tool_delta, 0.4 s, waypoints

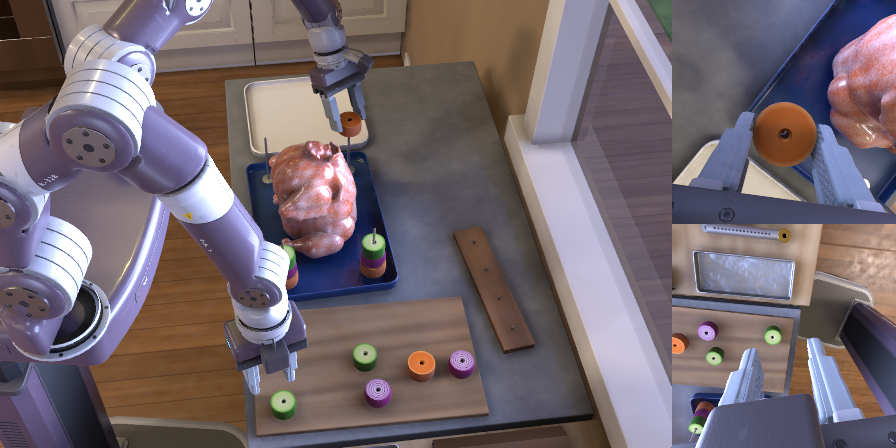R -88 1061 642, 0 100 0, -92 0 -39, 40. L 24 1235 1340, 23 93 -29, -79 0 -62, 49. Base. Camera 2195, 0 76 65, 100 0 0

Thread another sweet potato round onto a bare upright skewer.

R500500500500500500500 L478500552500500500497 B500500500
